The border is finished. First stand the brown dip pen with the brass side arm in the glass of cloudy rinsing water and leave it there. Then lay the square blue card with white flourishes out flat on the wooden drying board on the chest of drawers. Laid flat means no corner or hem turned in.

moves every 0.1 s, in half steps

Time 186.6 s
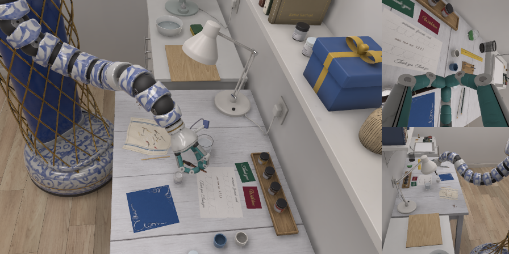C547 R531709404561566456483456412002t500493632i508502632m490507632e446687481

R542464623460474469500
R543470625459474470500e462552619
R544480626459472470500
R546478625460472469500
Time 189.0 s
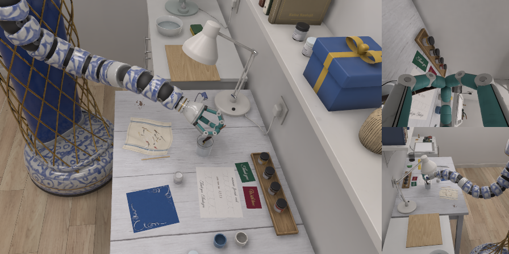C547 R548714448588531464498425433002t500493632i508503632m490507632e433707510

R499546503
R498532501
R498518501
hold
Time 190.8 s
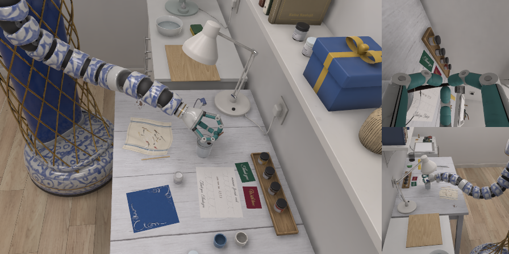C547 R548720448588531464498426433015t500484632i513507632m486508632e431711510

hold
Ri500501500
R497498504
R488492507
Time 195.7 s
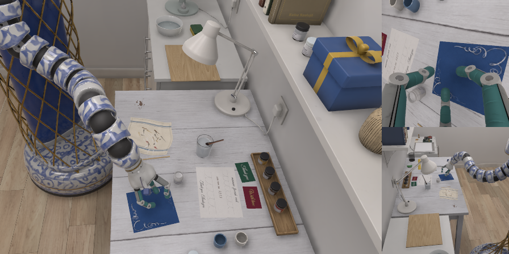C547 R496737388550586487415551511045t500469647i527515647m474515647e430687455

R491520487e485508469
Re494504489
hold
hold
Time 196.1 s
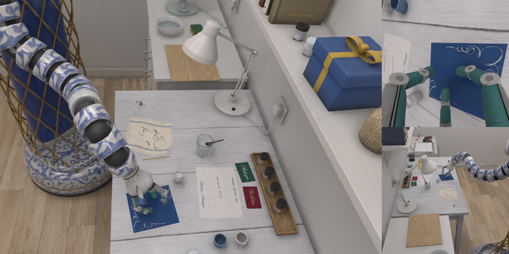C547 R495740386550586490416551517045t500469647i527515647m474515647e428688451

R499512503
R498526501
R496532502
R497528499
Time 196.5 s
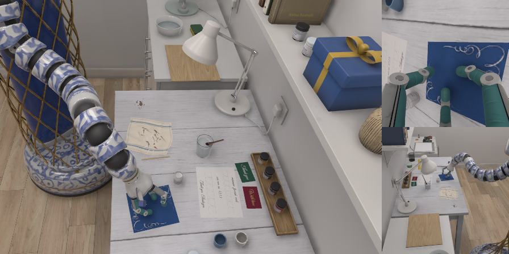C547 R495744386550586490416551517045t500469647i527515647m474515647e427690451

R498522501
R496520502
R480518502500496500500
R462516498500492500500i501503501
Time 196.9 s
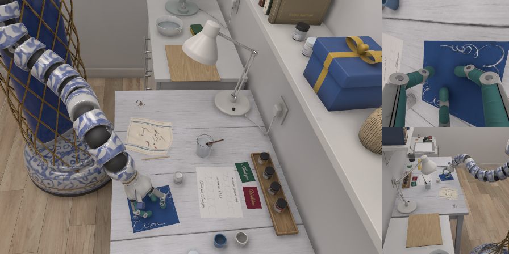C547 R494746386550586490416551517042t500469647i526511645m474511646e426692451

R439514492500488500500
R422510490500486500500i503507503m498507502
R412508489500484500500i505509503m497509502
R413508491501482502500i506510504m496510503
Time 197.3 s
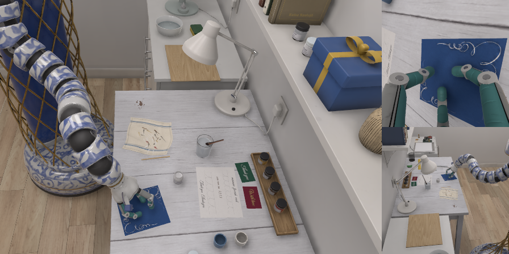C547 R483746385552585494415552510039t500469647i524507644m475507645e420694449

R419508490499484503500i507512504m496512503
R432508492499486503500i507513504m496514504
R452508496i508514503m495514503
Ri508515503m495515503
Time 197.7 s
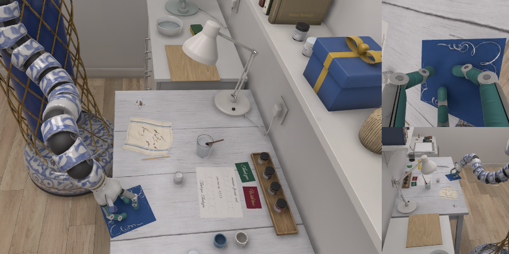C547 R471746383552585498415552503040t500469647i525509645m474508645e414696447

Ri508516503m495516503
Ri508517504m495517503
Ri507517504m495518503
R495510503i507518503m495519503
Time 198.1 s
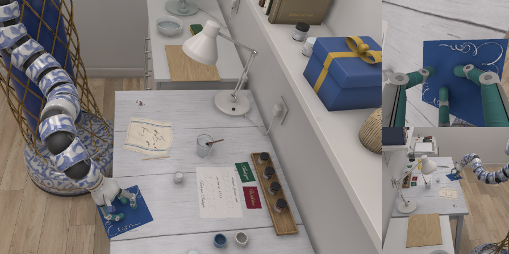C547 R470746383552585498415552502042t500469647i526511646m475511646e414696446

R495494503i507519503m495519503
R491476505500500500500i507519503m494519503
R474464510500504491500m494517502
R454462516497510481500m495512501
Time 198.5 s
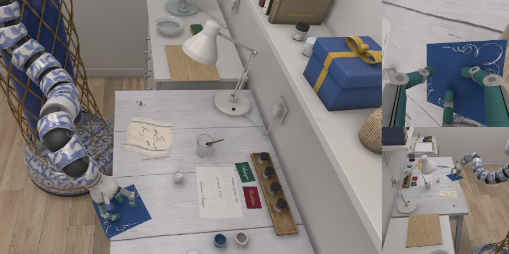C547 R469742383553585498415553503058t500469647i531527649m471528648e414695447

R434474525495514471500i500497500m499497500
R422490529492518465500i495488498m504489499e436556571
R416500530493518463500i495487498m504487499e417574573
R413504532492520461500i496491498m503490498e409582575
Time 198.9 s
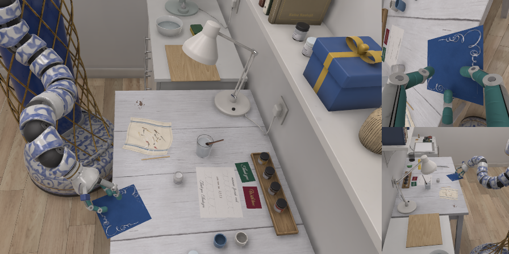C547 R457739387568573489428568508051t500469647i529519648m472521648e404703459

R412508535492518461500e408580578
R413508532491520459500e410578581
R421520531491520459500m500499500e417578582
R437536527491520459500e434572579
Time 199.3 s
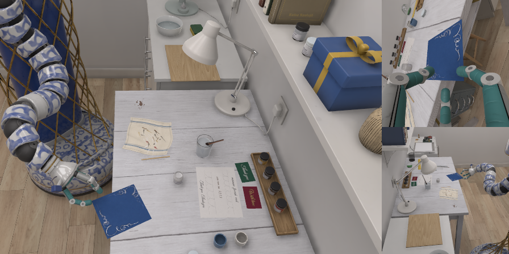C547 R443741392581554477447584512046t500469647i527516647m473516646e389716473

R457548517492518461500e458562569
R477556512493514467500
R491546505495512478500
R496528505
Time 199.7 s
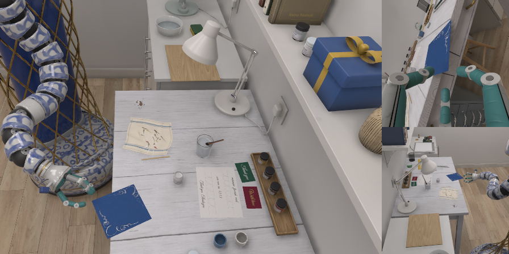C547 R437749393587536467466593513046t500469647i527515647m473515647e384726482

hold
hold
R500500500500500500500
hold
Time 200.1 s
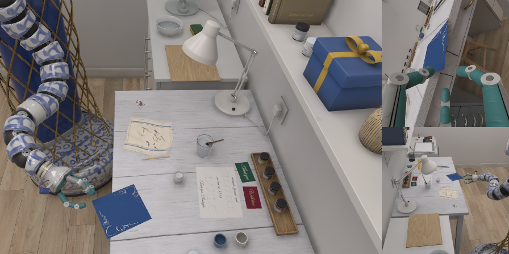C547 R437750394587535466468594513046t500469647i527515647m473515647e384726484

R501498502
R506498499t500506500i496498500m504498500
R517498489
R528498480t500506500i496498500m504498500
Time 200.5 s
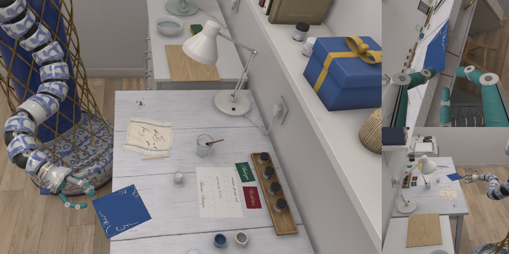C547 R438751393588535466468594513039t500474647i524514647m476514647e384726483

R536498478t500506500i496497500m504497500
R538498482t500506500i496497500m504497500
R535496485t500506500i496498500m504497500
R526496490t500506500i495498500m504498500
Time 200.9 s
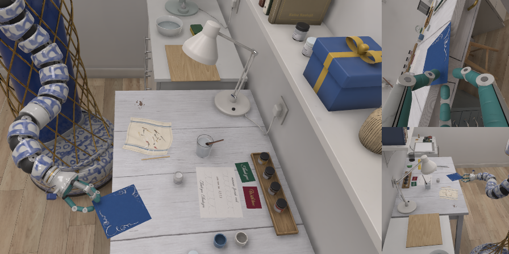C547 R444751389588535466468594513027t500481647i520511647m480511647e387726479

R515496494t500506500i495498500m504498500
R506498499t500506500i496497500m504498500
Rt500506500i496497500m504498500
Rt500506500i495497500m505498500
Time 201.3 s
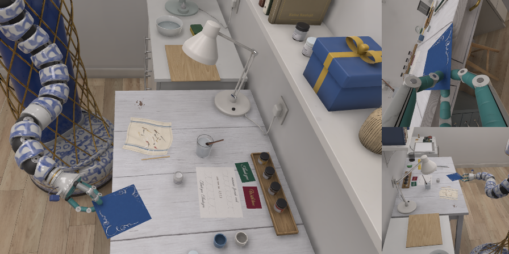C547 R446751388588535466468594513015t500489647i515508647m485509647e387725479

Rt500506500i495497500m505498500
Rt500506500i495497500m505497500
Rt500507499i495497500m505497500
Rt500508498i494496499m506496499
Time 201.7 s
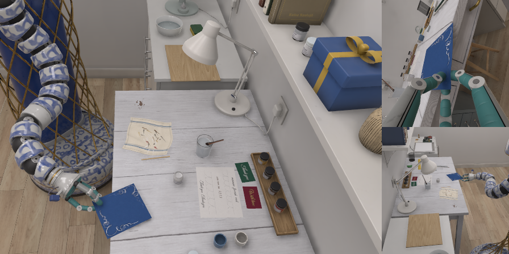C547 R446751388588535466468594513007t500493649i511507648m489507648e387725479

Rt500504498i493495499m507495499
Rt500503498i496497498m507495499
Rm508494498
Rm508494498
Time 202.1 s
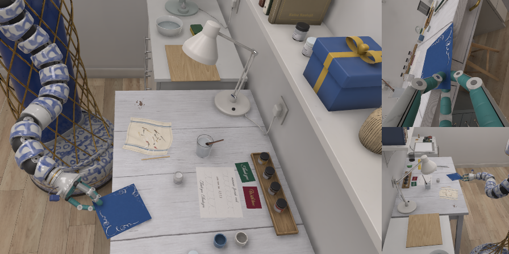C547 R446751388588535466468594513003t500493649i510507649m492506649e387725479

Rt500507496i492494496m507495495
Rt500511494i488492493m511492492
R501490502t500514493i484490491m514490490
R501476502m514490490
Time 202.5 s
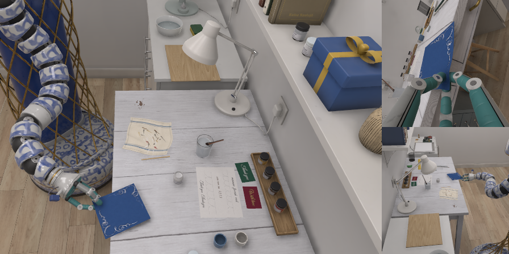C547 R446750388588535466468594513000t500494648i506506647m494506648e388725479

R499454503498500496500
R498434501497498490500
R497416499492498481500
R497402499490496474500
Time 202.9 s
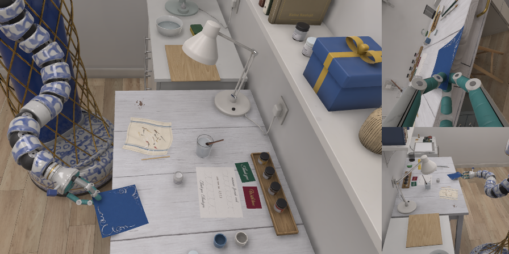C547 R446740388589530466472595511000t500494648i506506647m494506648e389722478

R499406503489494472500
R499416503490494474500e503488489
R501440502492496481500
hold
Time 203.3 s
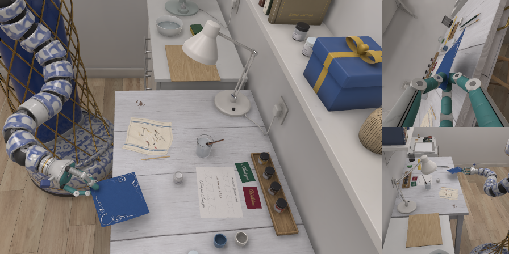C547 R446726388593514467486599505000t500494648i506506647m495506648e391719477

R499488503
hold
hold
hold
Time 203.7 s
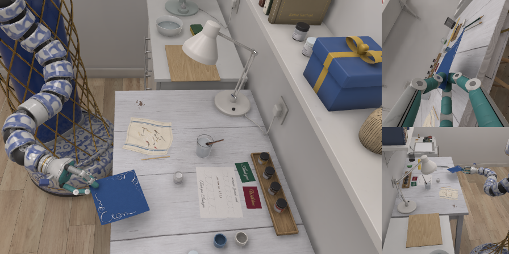C547 R446724388594513467488599504000t500494648i506506647m495506648e391719477

hold
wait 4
R510492531500494500500
R523486563500486500500
R534482595500478500500e511494544
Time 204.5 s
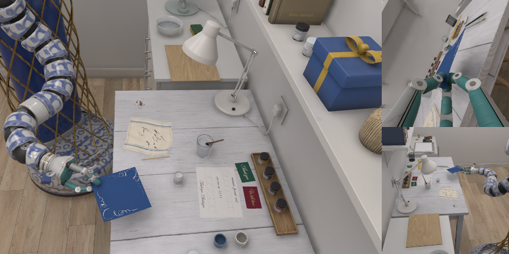C547 R448723392595513470488599504000t500494648i506506647m495506648e391718479

R539478613500474500500e494510551
R542476623501472502500e470528553
R544474626499470503500e450538550
R547474627500470500500e441540542
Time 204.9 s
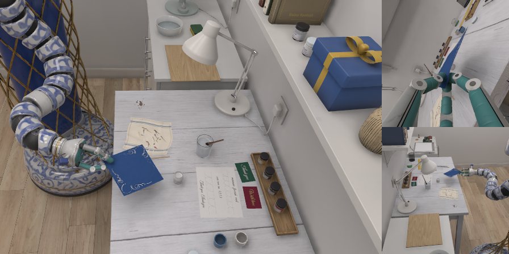C547 R455720413598514485486599502000t500494648i506506647m495506648e388722488

R547474627500470500500e439534534
R547476627500470500500e455522534
R548478629500470500500e461516528
R547482627500472500500e479508532
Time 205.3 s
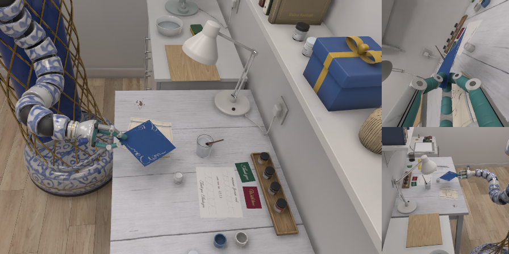C547 R463716435599515502485599500000t500494648i506506647m495506648e379726495

R547484627500472500500e494502535
R547486627500472500500e502498538
R549486628500472500500e489504526
R549490628500472500500e487506523
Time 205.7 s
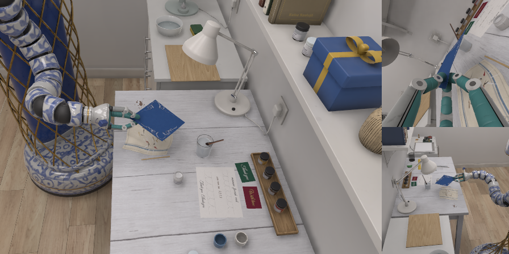C547 R472713457597516518484599497000t500494648i506506648m495506648e378726501

R549492628500474500500e496504525
R548496629500474500500e508500532
R548496629499474498500e514498534
R549498628499474498500e517498532
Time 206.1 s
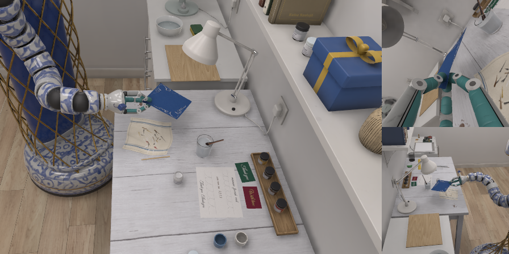C547 R480712480593516533485599495000t500494648i506506648m495506648e378727506

R549500628500474500500e521498530
R549500628500476500500e523498529
R549500628500476500500e523498529
R548500629500478500500e525498530
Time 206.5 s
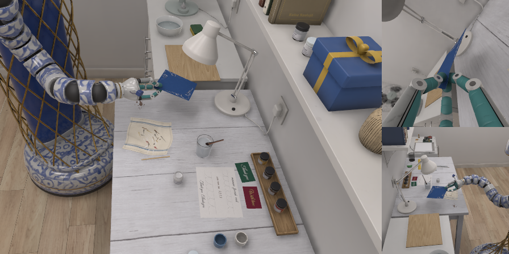C547 R489712502587516546486599493000t500494648i506506648m495506648e382726511

R546500630500478500500e525496530
R544500631498480501500e526496531
R543500629498482501500e529496532
R541502630498484501500e529496537
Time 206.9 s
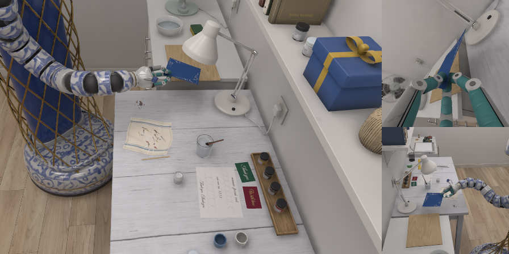C547 R497713525581517557486599490000t500494648i506506648m495506648e386726516

R538504632499484503500e530494538
R536504633497486504500e529492541
R535504631497486504500e531492545
R533504632496488502500e532492546
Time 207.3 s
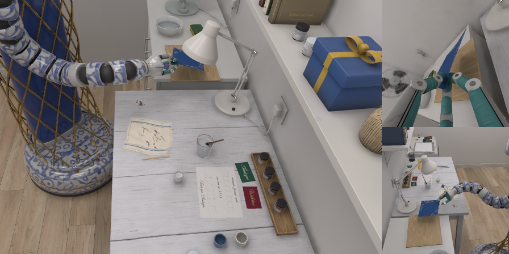C547 R503714548575519564485598488000t500494648i506506648m495506648e392725523

R532504629496490505500e531490549
R525504612496492505500e527490545
R519502590496494502500e522492536
R512500555
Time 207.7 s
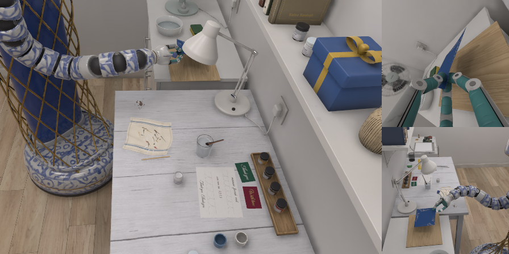C547 R508715568571522567484598485000t500494648i506506648m495506648e396723531

hold
hold
hold
hold
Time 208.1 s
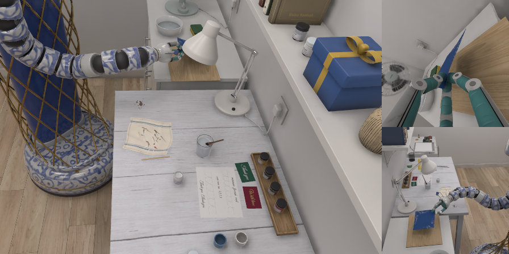C547 R508715572570522568484598485000t500494648i506506648m495506648e397723532

hold
R500500500
R502502499
hold
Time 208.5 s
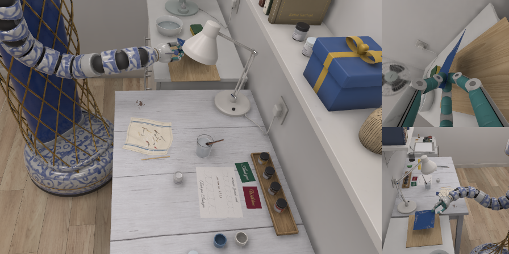C547 R508715571570522568484598485000t500494648i506506648m495506648e397723532

hold
hold
hold
R501514502495500507500
R502528504487500514500
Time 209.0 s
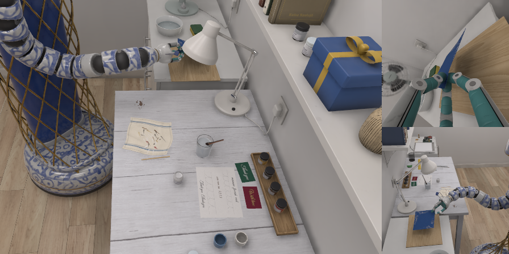C547 R509716571570525567482597483000t500494648i506506648m495506648e397723532

R503540505481500519500
R504546507478498521500
R506550506478498523500
R506550503478500523500
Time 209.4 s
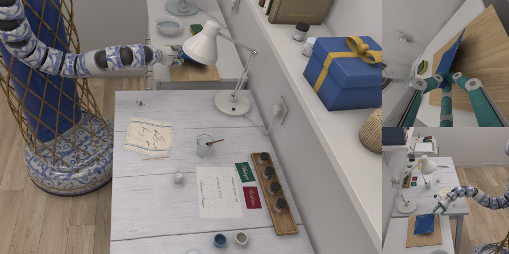C547 R509725572565541564471591471000t500494648i506506648m495506648e401721532

R505552504480500522500e529492498
R503550505481500519500e525496496
R504544503486500512500
R502536504
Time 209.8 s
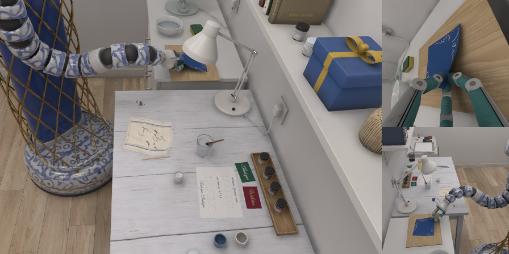C547 R510733572560553560462585463000t500494648i506506648m495506648e406720532

R501524502
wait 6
R499498503
hold
hold
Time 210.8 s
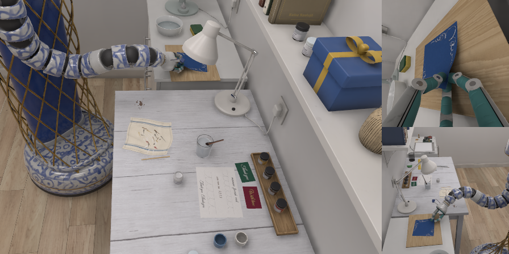C547 R510736573560554559461584462000t500494648i506506648m495506648e405721532

hold
R499498503493500508500i488490492m512490492
R502496504485500515500t500504496i496495495m504494495
R502494504479500520500t500487499i511503499m489503499
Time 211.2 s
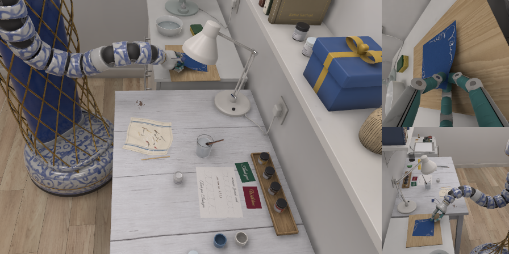C547 R510735573557560556457580458000t500492648i506506647m494506647e407719533

R500498504477500524500t500480499i520509499m480508499
R502496504477500524500t500477499i522511500m478511500
R503494505477500524500i514508500m485508500
R505492504478500523500m493504500
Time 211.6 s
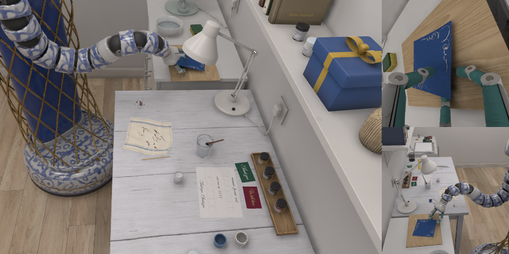C547 R510735573548574547447567448046t500468646i527516646m473515646e416713536

R502496504478500523500t500498500e557462512
R502496504478500523500
R501492502478500521500
R490486494
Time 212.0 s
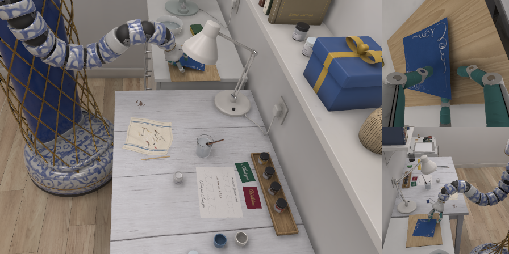C547 R510735573537585537439553441049t500467646i528516646m472516646e426706538

R481476483
R476470477
R476470477502500499500
R480470479503500496500
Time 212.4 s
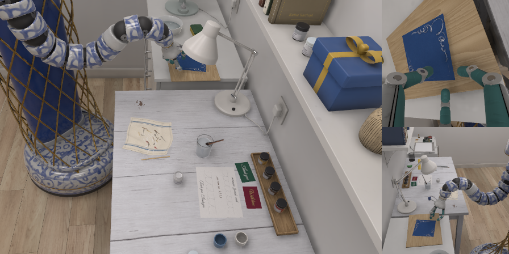C547 R507730569537586536439552440049t500467646i528516646m472516646e426704538

R481470478504500495500e495502453
R478468480504500495500e501506418
R469452473510500492500e493504408
R462434468514498488500e478502418
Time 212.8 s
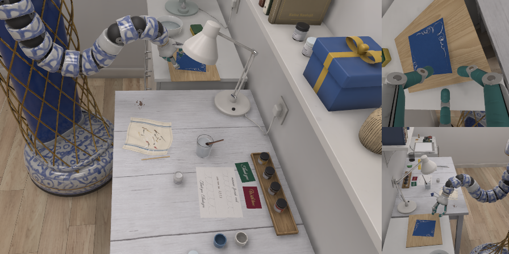C547 R503723565541583539441556443049t500467646i528516646m472516646e424705527

R463430470515498485500e473500437
R470442475513498486500e478498448
R485462485e488498466
hold
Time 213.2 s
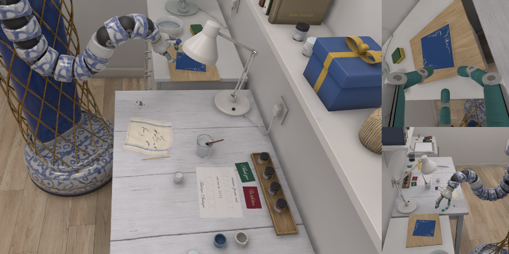C547 R498714561546577545446564446049t500467646i528516646m472516646e420704517

hold
hold
hold
hold
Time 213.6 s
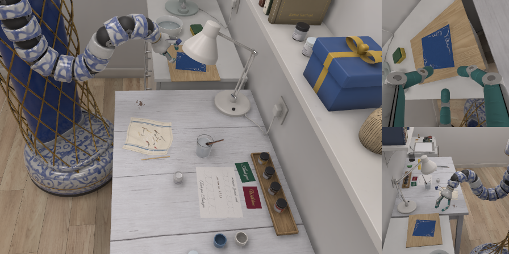C547 R498714561546577545446564446049t500467646i528516646m472516646e420704517

hold
hold
hold
hold
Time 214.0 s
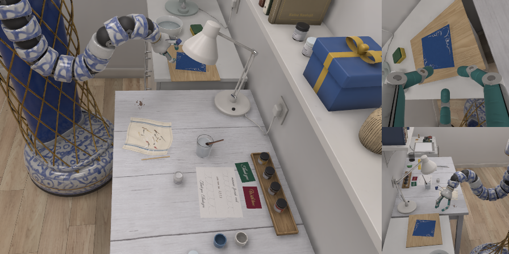C547 R498714561546577545446564446049t500467646i528516646m472516646e420704517

hold
hold
hold
hold
R498498501
hold
hold
R499500503
done
